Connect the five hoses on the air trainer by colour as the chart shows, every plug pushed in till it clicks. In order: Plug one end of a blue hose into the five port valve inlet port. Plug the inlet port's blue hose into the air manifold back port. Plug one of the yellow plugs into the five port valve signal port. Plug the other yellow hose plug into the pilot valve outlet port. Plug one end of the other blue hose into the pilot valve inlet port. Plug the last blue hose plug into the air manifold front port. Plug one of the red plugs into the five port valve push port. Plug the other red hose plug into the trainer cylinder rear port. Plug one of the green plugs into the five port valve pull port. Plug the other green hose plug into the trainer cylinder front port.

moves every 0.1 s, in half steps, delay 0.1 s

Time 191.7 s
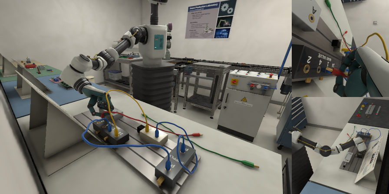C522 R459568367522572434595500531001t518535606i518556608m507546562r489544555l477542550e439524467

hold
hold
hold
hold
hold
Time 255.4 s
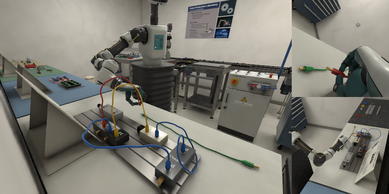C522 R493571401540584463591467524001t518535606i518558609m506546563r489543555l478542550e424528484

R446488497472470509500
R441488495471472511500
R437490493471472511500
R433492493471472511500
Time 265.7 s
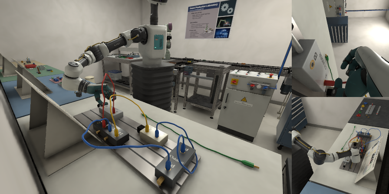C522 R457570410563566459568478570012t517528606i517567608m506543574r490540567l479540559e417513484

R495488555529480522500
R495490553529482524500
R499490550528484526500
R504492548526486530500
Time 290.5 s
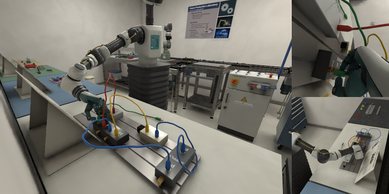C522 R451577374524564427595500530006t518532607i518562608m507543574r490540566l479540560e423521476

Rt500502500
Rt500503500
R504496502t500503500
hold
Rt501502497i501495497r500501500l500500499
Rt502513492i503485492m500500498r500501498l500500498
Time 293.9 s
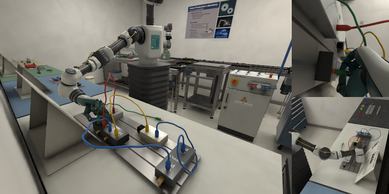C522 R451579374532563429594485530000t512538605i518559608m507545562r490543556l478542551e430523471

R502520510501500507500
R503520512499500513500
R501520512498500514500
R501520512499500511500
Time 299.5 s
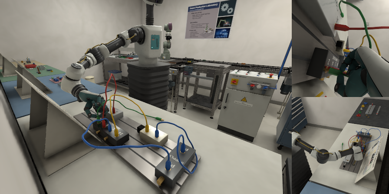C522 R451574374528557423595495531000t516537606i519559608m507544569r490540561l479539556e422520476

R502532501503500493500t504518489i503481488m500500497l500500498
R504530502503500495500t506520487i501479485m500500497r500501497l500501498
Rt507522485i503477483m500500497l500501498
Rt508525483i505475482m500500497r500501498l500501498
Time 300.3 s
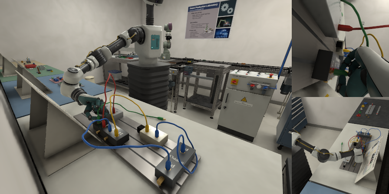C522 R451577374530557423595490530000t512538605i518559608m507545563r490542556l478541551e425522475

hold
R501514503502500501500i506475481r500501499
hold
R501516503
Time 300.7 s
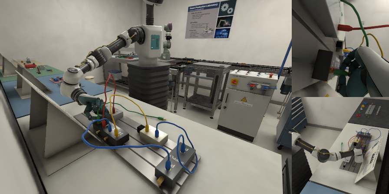C522 R451577374531557424595490530000t512538605i518559608m507545563r490543556l478542551e425522474

R501518503502500501500
hold
hold
hold
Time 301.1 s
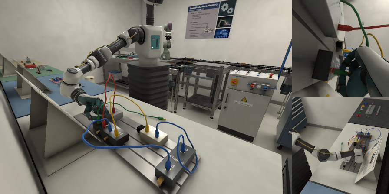C522 R451577374531557424595489531000t512538604i518559608m507545563r490543556l478542551e426523474

R502520505502500501500
R499522506
R499522506503500499500
R499522506
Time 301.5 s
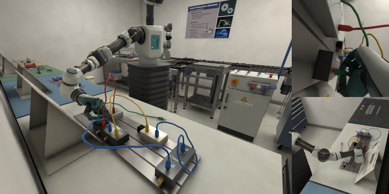C522 R451577374532557424594489531000t511538604i518559608m507545563r490543556l478542551e427523474

hold
hold
R499524506503500499500
R498526508
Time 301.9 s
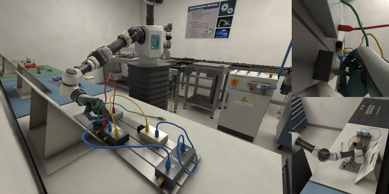C522 R451578374533556424594487531000t511539604i518559608m507545563r490543556l478542551e427523473

R498528508503502497500
R498530508
R499528506503500499500
hold
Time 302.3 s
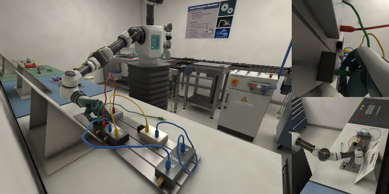C522 R451580374534556425594485530000t510539604i518559608m507545563r490543556l478542551e429524472

hold
hold
R500508504
R502500505
R503496503
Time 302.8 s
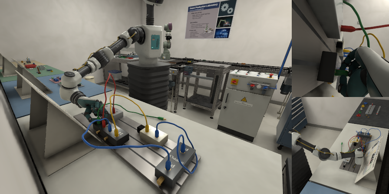C522 R451580374534557425594485531000t510538604i518559608m507545563r490543556l478542551e429524472

R505492504
hold
hold
Rt509521487i505478485m500500499
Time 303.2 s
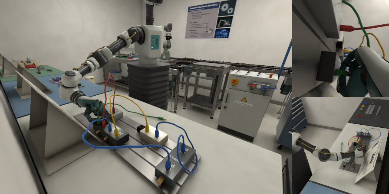C522 R451579374533557425594485530000t512538605i518559608m507545563r490543555l478542551e427523473

Rt508517490i504481488m500501498r499501499l500501499
Rt507513493i503485492
Rt507512494i503487493
Rm500500501l501499500
R502494505t507514493i503486492r500500501
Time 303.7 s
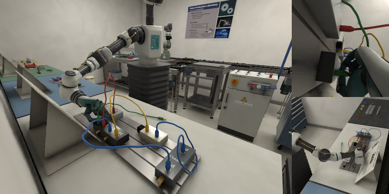C522 R451579374534557425594485531000t512537606i518558608m507546561r489543555l477543550e427523473

R503492503t507517490i504483489l501499501
R503492503t507519488i504481487
R503490503t507519489i504481488
Rt506515492i503485491r500501499l500501499
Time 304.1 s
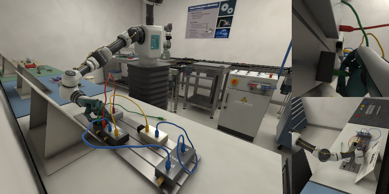C522 R451579374533557425594485531000t513537606i519558609m507546562r490543555l478542551e427523474

Rt506513493i502487492
Rr500501500
Rr500500501l501499501
Rt504515492i496486491
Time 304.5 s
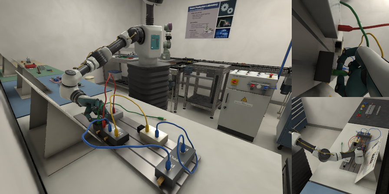C522 R451578374534557425594485531001t515536606i526558609m507546562r490544555l478542550e427523474

Rt504516491i495486490m500499501
Rt504509494i496491493m500499504r500498502l500499501
R502494505t503499499i497500497m500499506r500499503l501499503
Rt503492501i498507499m500498508r500498509l501498505
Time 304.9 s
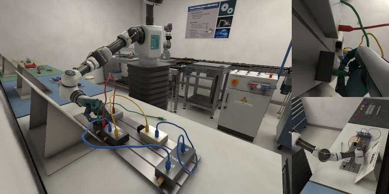C522 R451578374534557425594485531001t515536606i519559608m507545566r490542557l478541552e427523474

Rt503491502i499509500m500500506r500498509
Rt501492501i498508500m499500506r500499507
Rt500497500i499502500r500500505l500500502
Rt500500499m500500502
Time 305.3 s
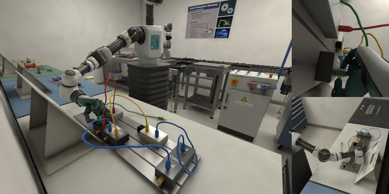C522 R451578374533557425594485530014t517526607i517568608m506544574r490540566l479539556e426523474

Rl500500502
hold
R501492507r500501501l500500502
R488486521
R476480537r500501500l501500501
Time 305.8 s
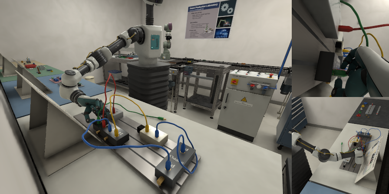C522 R451578375534557425594485530013t517527606i517567608m506544574r490540568l478539559e424522475

R461480561502494501500
R450482580506484501500
R439484593509476500500r500500499
R440482596512470497500r500500498
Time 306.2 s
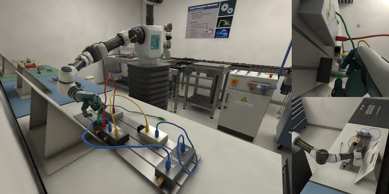C522 R442575387538559429592484536013t517527606i517567608m506544574r490541568l479539560e414511481

R457478593516468494500
R482476586521468492500
R517478572528472493500
R547484557534476494500
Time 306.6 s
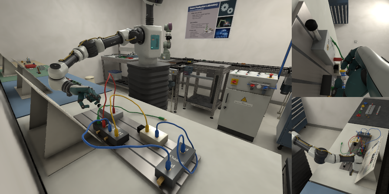C522 R436572404553564445582476552013t517527606i517567608m506544574r490541566l479539560e412505481

R572488544537480497500
R586492538539482502500
R601490533539484507500
R610488529536488508500
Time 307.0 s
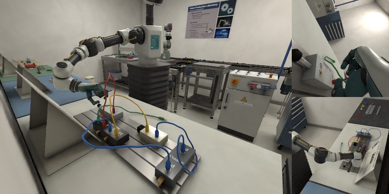C522 R450571414560575471575461554013t517527606i517567608m506544574r490541566l479539560e412507481

R615484527533492511500
R616484525531494514500
R612486525527500517500
R608490523525506518500
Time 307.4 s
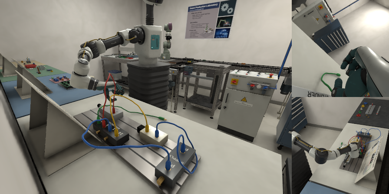C522 R473569419555583492575456549013t517527606i517567608m506544574r490541566l479539560e415512480

R603498521520512518500
R599502515518518517500
R594510510516526514500
R590516506513532510500
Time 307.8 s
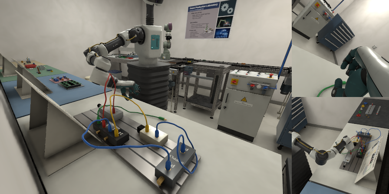C522 R493570423543590500584459536013t517527606i517567608m506544574r490541566l479539560e419522481

R581522500513536506500
R573522494510540502500
R564520490509542500500
R554516492508538497500
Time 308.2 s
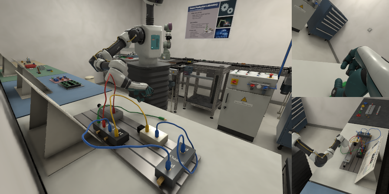C522 R508574422540592498591461510013t517527606i517567608m506544574r490541566l479539560e425534485

R533510495503524497500
hold
hold
R499498502500500500500
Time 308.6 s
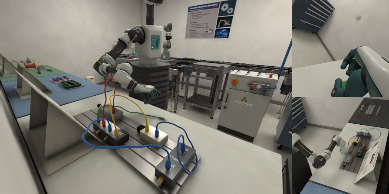C522 R514576420540591494591459496013t517527606i517567608m506544574r490541566l479539560e427538487

hold
R512498497503510499500
R531502490506524496500
R542502486509534495500
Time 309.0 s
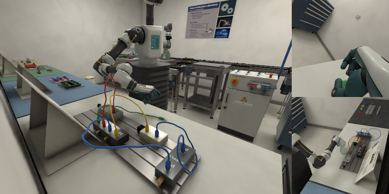C522 R515576420541591494591459492013t517527606i517567608m506544574r490541566l479539560e429541488

R539502483509538495500
R529502480510540498500
R519506478512540499500
R512506479511540501500
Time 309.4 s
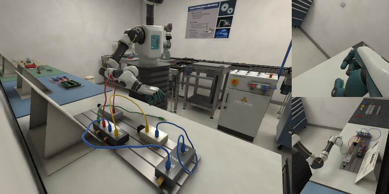C522 R521578416541591490584458466013t517527606i517567608m506544574r490541566l479539560e437550493

R507508481513538501500
R502508486513538501500
R500506487513538500500
R498504490513540500500
